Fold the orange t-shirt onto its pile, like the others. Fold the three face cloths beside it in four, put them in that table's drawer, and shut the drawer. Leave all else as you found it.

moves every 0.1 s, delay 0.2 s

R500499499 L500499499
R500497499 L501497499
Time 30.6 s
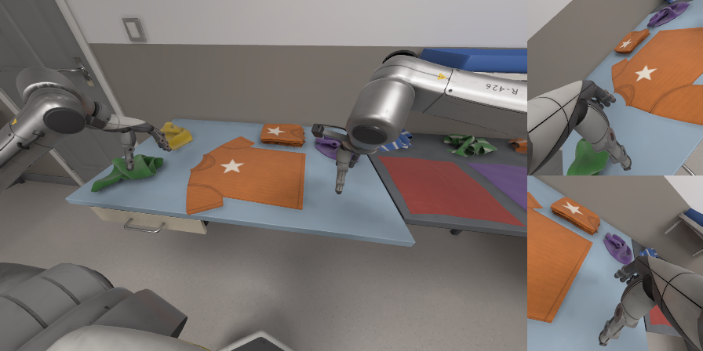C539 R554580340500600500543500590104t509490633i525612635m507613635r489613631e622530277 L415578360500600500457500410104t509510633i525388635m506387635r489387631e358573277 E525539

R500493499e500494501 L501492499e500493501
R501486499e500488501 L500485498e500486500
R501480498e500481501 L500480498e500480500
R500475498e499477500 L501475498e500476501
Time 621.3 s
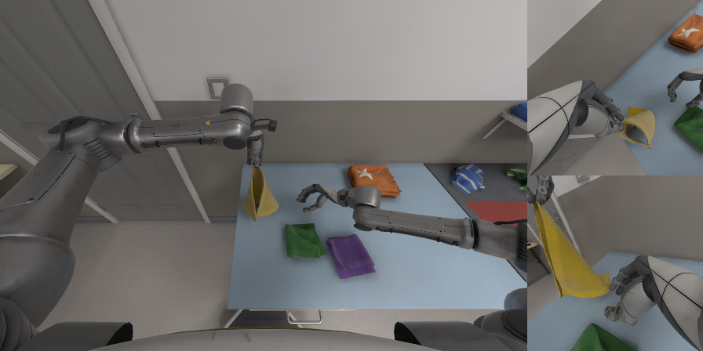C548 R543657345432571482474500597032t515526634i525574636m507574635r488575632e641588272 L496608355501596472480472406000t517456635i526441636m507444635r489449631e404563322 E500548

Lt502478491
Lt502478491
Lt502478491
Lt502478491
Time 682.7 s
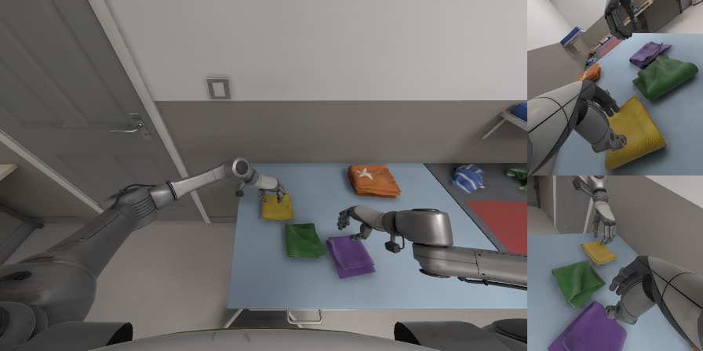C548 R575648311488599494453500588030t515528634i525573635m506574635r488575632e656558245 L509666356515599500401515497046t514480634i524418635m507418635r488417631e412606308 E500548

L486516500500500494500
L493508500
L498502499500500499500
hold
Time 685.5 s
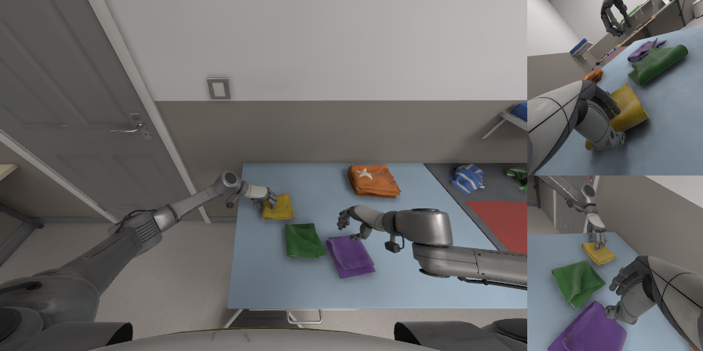C548 R575648311488599494453500588030t515528634i525573635m506574635r488575632e656558245 L505681356530596501405530499032t515473634i524424635m507425635r488426631e414621295 E500548

L501500499500500496500m500505500r500505500
L502500500500500495500t501496500i500504500m500505500r500505500
L501500500500499495500t501496500i500504500m500506500r500505500
L501500499500499495500t501496500m500506499r500505500
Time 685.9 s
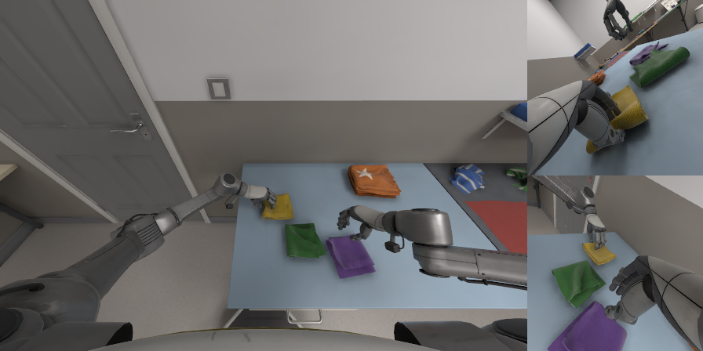C548 R575648311488599494453500588030t515528634i525573635m506574635r488575632e656558245 L506681356535593501407535499025t515470634i524428635m507430636r488432631e415623294 E500548

Lt501496500i500504500m500506499r500505500
Lt501495500i500505500m500507499r500506500
Lt501495500r500506500
Lt501494500i500505500m500506500r500506500
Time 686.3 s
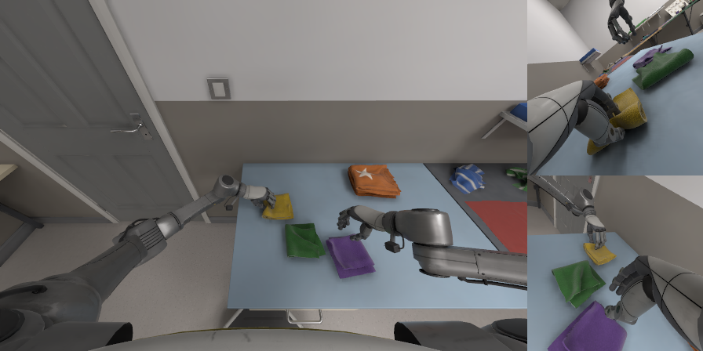C548 R575648311488599494453500588030t515528634i525573635m506574635r488575632e656559245 L507681357540591501409540498018t516467634i525431635m507434636r488437632e416625292 E500548

Lt500498500i500506500m500507499r500507499
Li500506500m500508499r500507499
Li500508499m500503498r500506499
Li500509499
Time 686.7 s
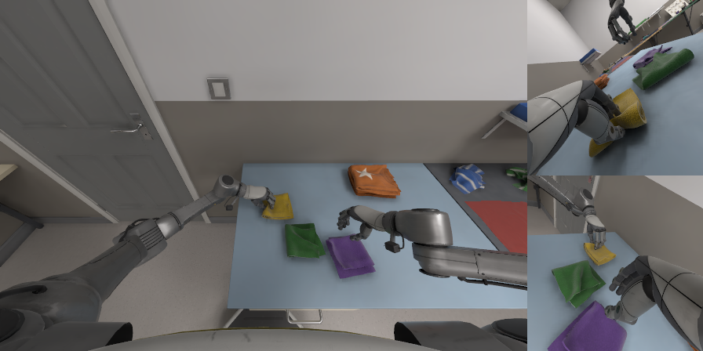C548 R575648311488599494453500588030t515528634i525573635m506574635r488575632e656559245 L507680357541591501409541498014t516467635i525435636m507438637r488443632e416625292 E500548

Li500509499
Lt501491498i499506498m499505499r500501499
Lt502482495i498509496m499507498r500502499
Lt503475492i497513494m499510497
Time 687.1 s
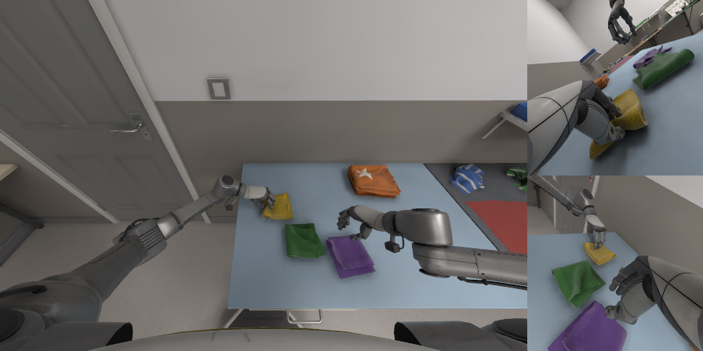C548 R575648311488599494453500588030t515528634i525573635m506574635r488575632e656559245 L507680357541591501409541498013t515468636i526439637m507438636r488446632e416625292 E500548

Lt503474491i497513494
Lt503476492m500510496
Lt502477492
Lt502478492
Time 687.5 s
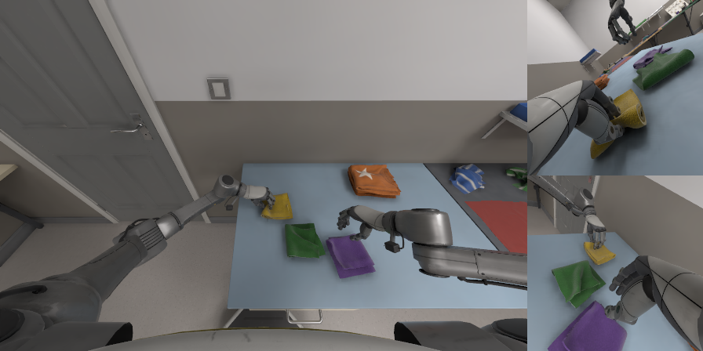C548 R575648311488599494453500588030t515528634i525573635m506574635r488575632e656559245 L507680357541591501409541498007t516463634i525440636m507439637r488445632e416625292 E500548

Lt502478492
L499501499t502478492
L499500499t502478492
Lt502478492
L498500499t502478492
L498499499t502478492
L499499499t502478492
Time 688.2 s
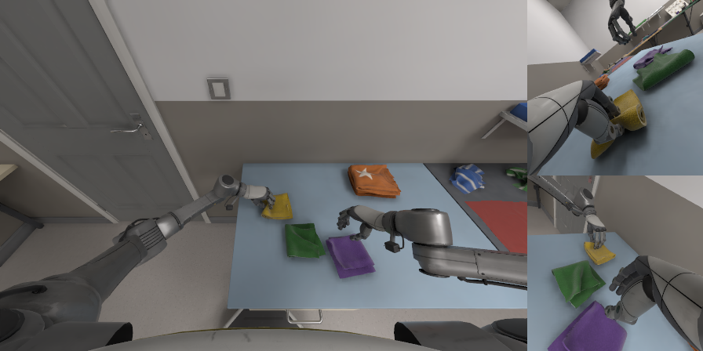C548 R575648311488599494453500588030t515528634i525573635m506574635r488575632e656559245 L507680357541591501409541498007t516463634i525440636m507439637r488445632e416624292 E500548

L499499499t502479492
L499499499t502479492
Lt502479493
Lt502479493
Lt502479493
Lt502479492
L499498499t502478492
L499493499t502478492
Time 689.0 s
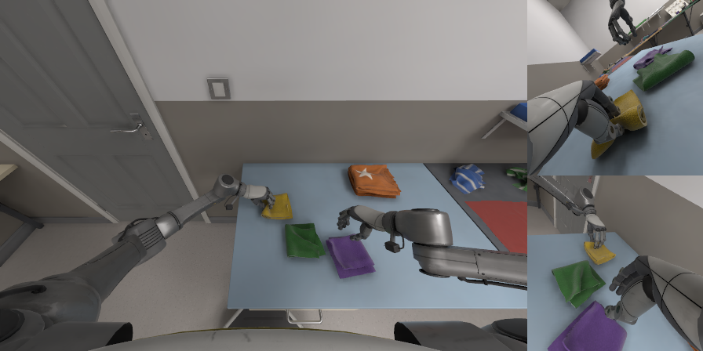C548 R575648311488599494453500588030t515528634i525573635m506574635r488575632e656558245 L507679357540591501409540498006t516462634i525440636m507439637r488445632e416624292 E500548

L500487499500501499500t502479492
L501481499t502479492
L502477499500500498500t502479492
L502476499t502479493
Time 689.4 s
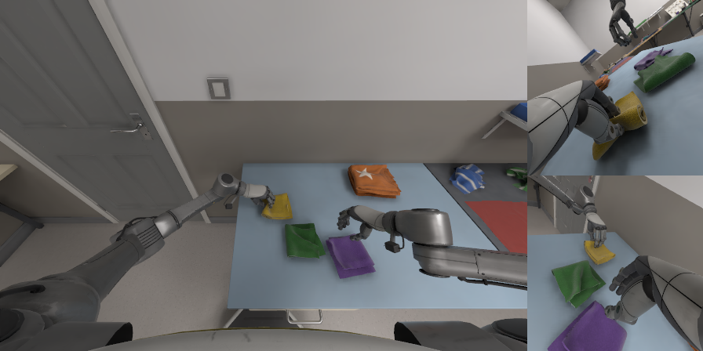C548 R575648311488599494453500588030t515528634i525573635m506574635r488575632e656558245 L507676356541591501409541499006t516462634i525440636m507439637r488445632e414623293 E500548

L503476499t502479493
L504476499500500499500t502479493
L504476500500500498500t502479492
L504476499t502479492
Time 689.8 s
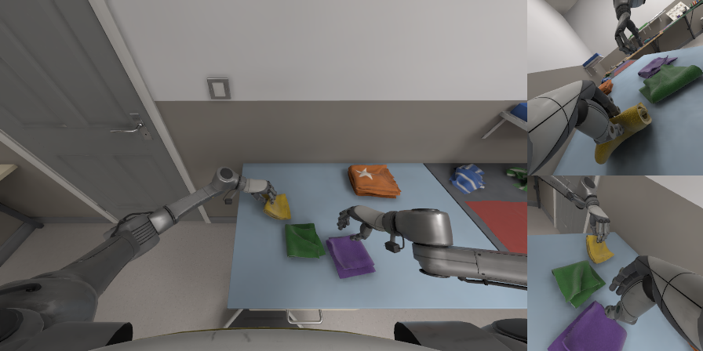C548 R575648311488599494453500588030t515528634i525573635m506574635r488575632e656558245 L509666356542591501409542499006t516462634i525440636m507439637r488445632e410620295 E500548

L502476499t502479492
L499476498500499499500t502479493
L498475498t502479493
L497475498500498499500t502479493e493493502
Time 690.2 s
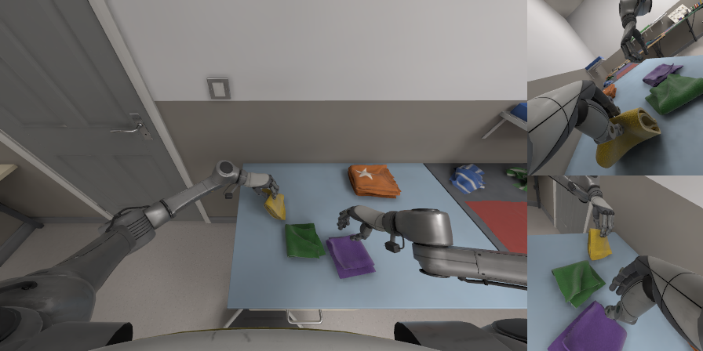C548 R575648311488599494453500588030t515528634i525573635m506574635r488575632e656558245 L510658356543590501410543498006t516462634i525440636m507439637r488445632e408617297 E500548

L495477498t502479493e492494501
L495483497500499500500t502479492
L496488498500499500500t502479492
L497493498t502479492i498514495
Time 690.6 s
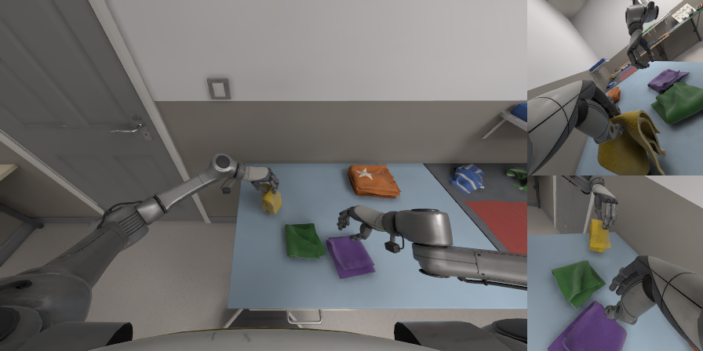C548 R575648311488599494453500588030t515528634i525573635m506574635r488575632e656559245 L509648356544590502410544496006t516462634i525440636m508439637r488445632e404614298 E500548

Lt502479493
L499499499t502479493
Lt502478493
Lt502478492r501503499
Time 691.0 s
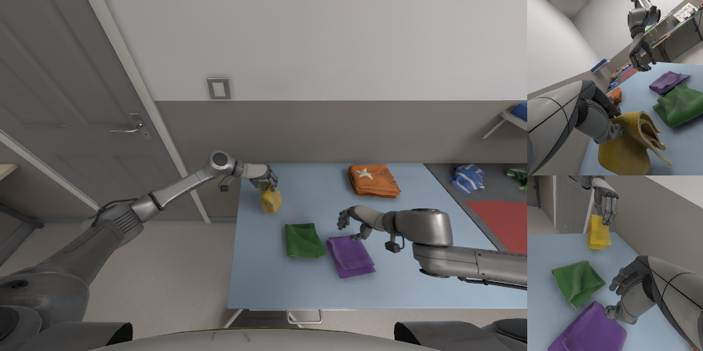C548 R575648311488599494453500588030t515528634i525573635m506574635r488575632e656558245 L508645356544590502410544495006t516462634i526441636m508439637r488445632e402612298 E500548

Lt502478492
Lt502478492m499511495
Lt502478492r500503499
Lt502478492
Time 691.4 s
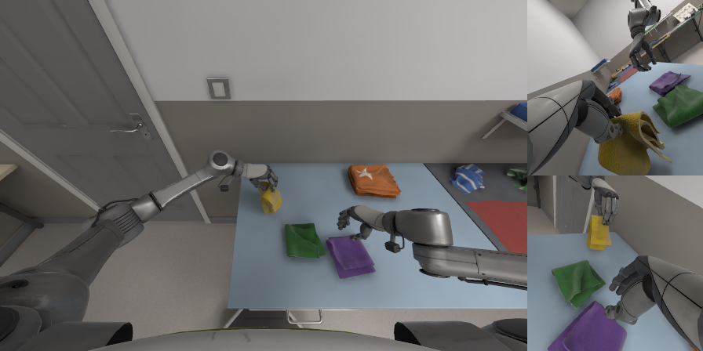C548 R575648311488599494453500588030t515528634i525573635m506574635r488575632e656558245 L508645356544590502410544495006t516462635i526441636m508439637r489446632e402612298 E500548

Lt502478492
Lt502478492
Lt502478492
Lt502478492
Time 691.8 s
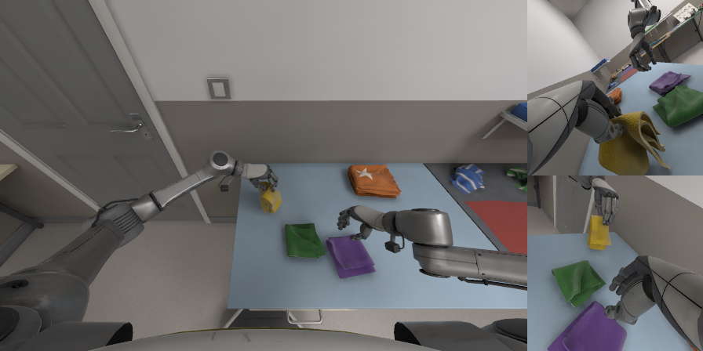C548 R575648311488599494453500588030t515528634i525573635m506574635r488575632e656558245 L508645356544590502410544495006t516462635i526441636m508439637r489446633e402612298 E500548

Lt502478492
Lt502478492
Lt502478492
Lt502478492
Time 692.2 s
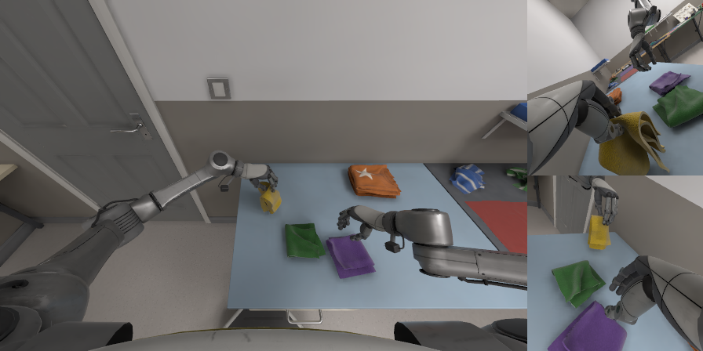C548 R575648311488599494453500588030t515528634i525573635m506574635r488575632e656558245 L508645356544590502410544495006t516462635i526441636m508439637r489446633e402612298 E500548

Lt502478492
Lt502478492
Lt502478492
Lt502478492
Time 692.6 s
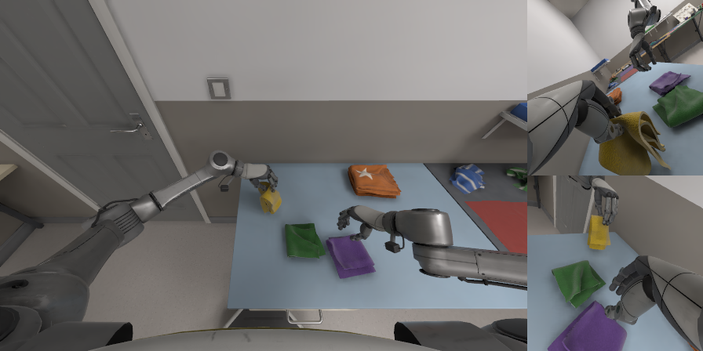C548 R575648311488599494453500588030t515528634i525573635m506574635r488575632e656558245 L508645356544590502410544495006t516462635i526441636m508439637r489446633e402612298 E500548

Lt502478492
Lt502478492
Lt502478492
Lt502478492
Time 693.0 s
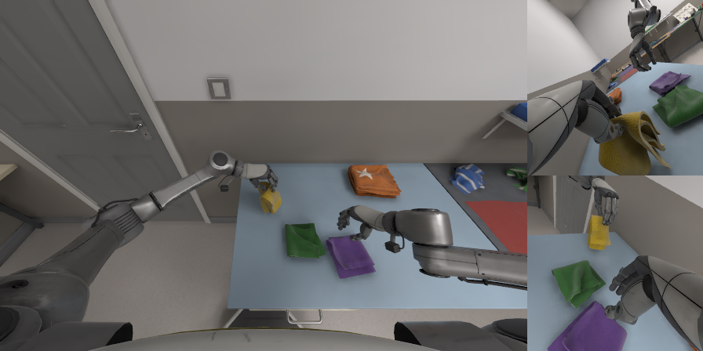C548 R575648311488599494453500588030t515528634i525573635m506574635r488575632e656558245 L508645356544590502410544495006t516462635i526441636m508439637r489446633e402612298 E500548

Lt502478492
Lt502478492
Lt502478492
Lt502478492
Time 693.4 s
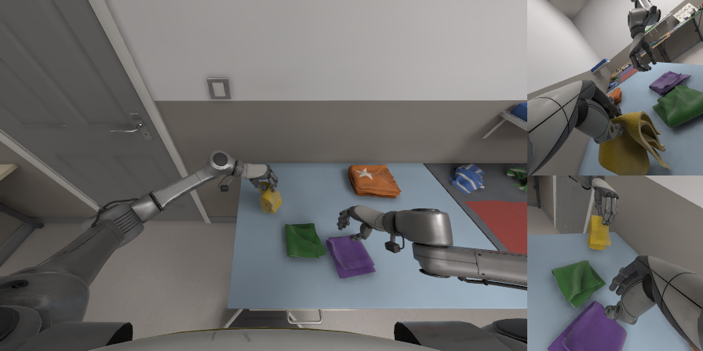C548 R575648311488599494453500588030t515528634i525573635m506574635r488575632e656558245 L508645356544590502410544495006t516462635i526441636m508439637r489446633e402612298 E500548

Lt502478492
Lt502478492
Lt502478492
Lt502478492
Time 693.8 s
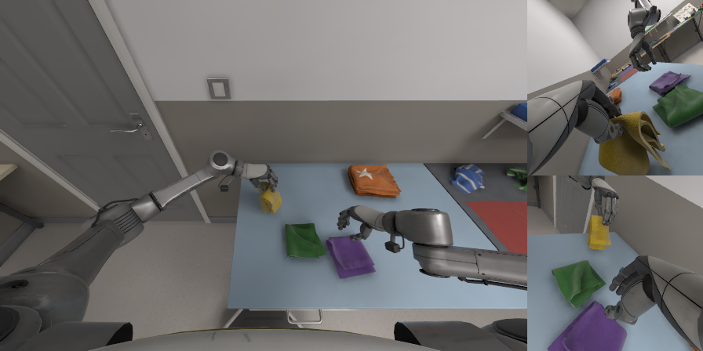C548 R575648311488599494453500588030t515528634i525573635m506574635r488575632e656558245 L508645356544590502410544495006t516462635i526441636m508439637r489446633e402612298 E500548

Lt502478492
Lt502478492
Lt502478492
Lt502478492
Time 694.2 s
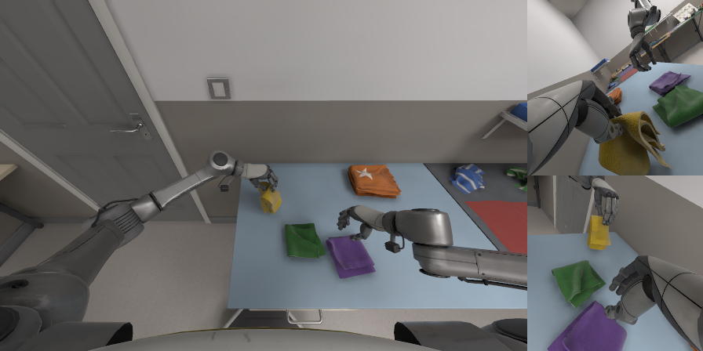C548 R575648311488599494453500588030t515528634i525573635m506574635r488575632e656558245 L508645356544590502410544495006t516462635i526441636m508439637r489446633e402612298 E500548

Lt502478492
Lt502478492
Lt502478492
Lt502478492
Lt502478492
Lt502478492
Lt502478492
Lt502478492
Lt502478492
Lt502478492
Lt502478492
Lt502478492
Lt502478492
Lt502478492
Lt502478492
Lt502478492
Lt502478492
Lt502478492
Lt502478492
Lt502478492
Lt502478492
Lt502478492
Lt502478492
Lt502478492
Lt502478492
Lt502478492
Lt502478492
Lt502478492
Lt502478492
Lt502478492
Lt502478492
Lt502478492
Lt502478492
Lt502478492
Lt502478492
Lt502478492
Lt502478492
Lt502478492
Lt502478492
L498497499t502478492
L493491498t502478492
L488483497500499500500t502478492
L481477497500498500500t502478492
L477473496500498500500t502477492
L475472495500498499500t502477492
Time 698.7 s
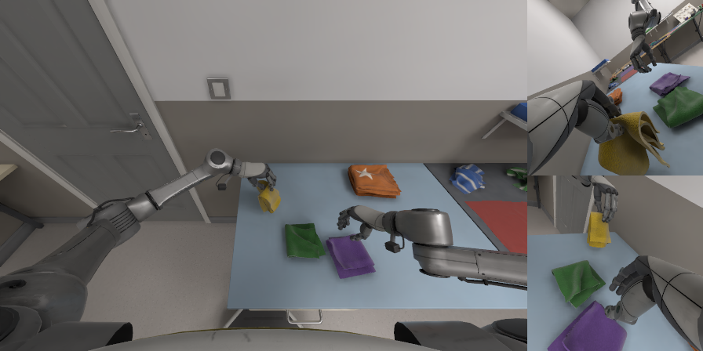C548 R575648311488599494453500588030t515528634i525573635m506574635r488575632e656558245 L506641355544590502410544495006t516462635i526441636m508439637r489446633e399610298 E500548

L474474495500498499500t502477492
L473477495500497500500t502477492
L472478496500497500500t502477492
L470480495500498500500t502477492
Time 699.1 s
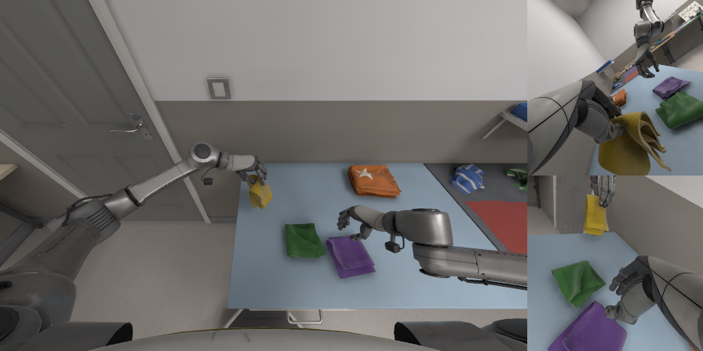C548 R575648311488599494453500588030t515528634i525573635m506574635r488575632e656558245 L495629354544590505411544491006t516462635i526441636m508439637r489446633e387602294 E500548

L469482495500498500500t502477492
L468483495500497499500t502477492
L469485495500497499500t502477492
L474489495499498500500t502477492
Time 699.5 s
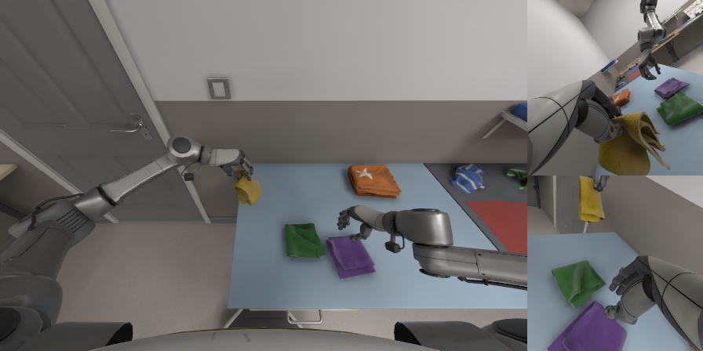C548 R575648311488599494453500588030t515528634i525573635m506574635r488575632e656558245 L484622353543590506411544488006t516462635i527441636m508439637r489446633e379598290 E500548

L482492497t502477492m498511495
L491496498t502477492i496514495
L497499499500500500500t502477492
Lt503477492
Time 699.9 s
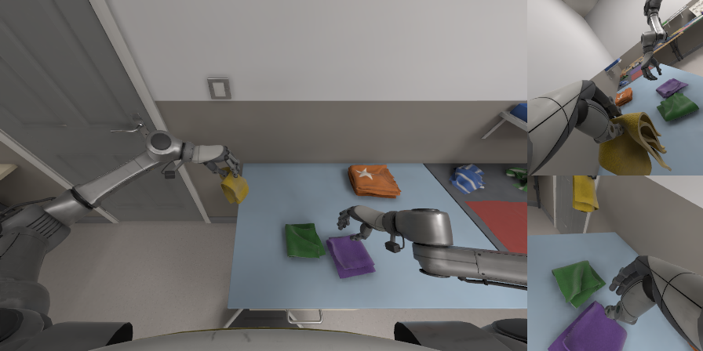C548 R575648311488599494453500588030t515528634i525573635m506574635r488575632e656558245 L473617351543590507411544485006t516462635i527441636m507439637r489446633e372594285 E500548

Lt503476492
Lt503476492
Lt503476492
Lt503476491i497515494
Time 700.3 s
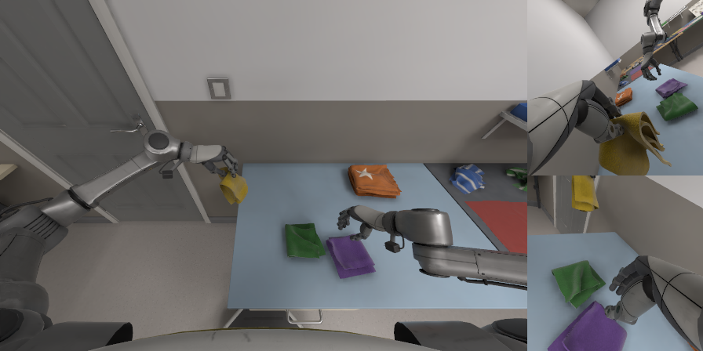C548 R575648311488599494453500588030t515528634i525573635m506574635r488575632e656558245 L473617351543590507411544485006t516463635i526441637m507440637r489446632e372594284 E500548

Lt503476491m499511495
Lt503476491 B499499500
Lt503476492 B494496500
Lt503476492 B485492500
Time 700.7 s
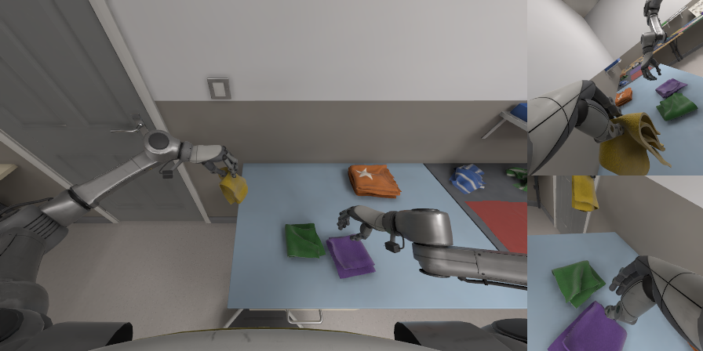C548 R575648311488599494453500588030t515528634i525573635m506574635r488575632e656558245 L473617351543590507411544485006t516463635i527442636m506440637r489446632e372594284 E500548

Lt503476491 B476486500
Lt503476491 B467480500
Lt503476491 B459475500
Lt503476491 B452472500
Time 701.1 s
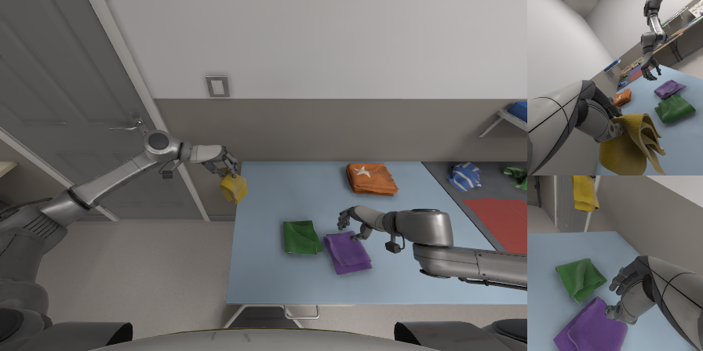C548 R575648310488599494453500588030t515528634i525573635m506574635r488575632e659558241 L473617350544590507412544485006t516463635i527442636m506440638r489446632e374594281 E500548

Lt503476491 B447469500
Lt503476491 B444466500
Lt503476491 B441465500
Lt503476491 B441465500
